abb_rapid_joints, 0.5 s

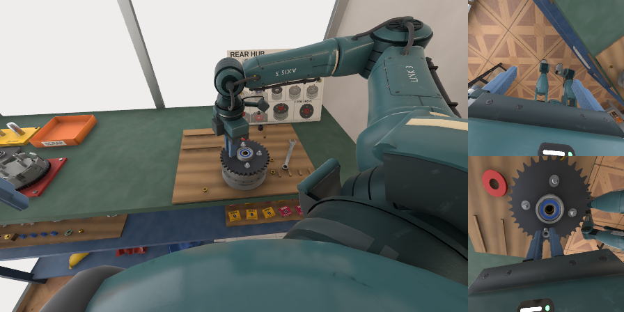R joints 112 63 -115 120 -84 80 -25, 386 -266 125, 0 0 -100, -98 18 0, 15. L joints 106 48 -81 115 -71 103 -109, 377 177 261, 0 0 -100, 0 -100 0, 110. Torso joints 405. Base. Head -38 47. Camera 92 -49 483, 54 -42 -73, -61 -79 0
T_ROB_R: MoveAbsJ [111.8,62.9,-115.0,120.5,-84.4,80.4,-24.7], vmax, fine, tool0;
T_ROB_R: g_MoveTo 14.5;
T_ROB_L: MoveAbsJ [105.8,47.7,-81.5,115.5,-71.2,103.3,-109.1], vmax, fine, tool0;
T_ROB_L: g_MoveTo 110.0;
Set_torso [405.1];
Set_base [0.0,0.0,0.0];
Set_head [-37.9,46.6];

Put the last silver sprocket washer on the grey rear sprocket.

T_ROB_R: MoveAbsJ [111.3,62.4,-116.9,120.4,-85.6,78.3,-24.4], vmax, fine, tool0;
T_ROB_R: g_MoveTo 0.0;
T_ROB_L: MoveAbsJ [105.7,47.7,-81.6,115.7,-71.4,103.1,-109.1], vmax, fine, tool0;
Set_torso [406.8];
Set_base [-0.2,0.0,0.0];
Set_head [-37.8,46.6];
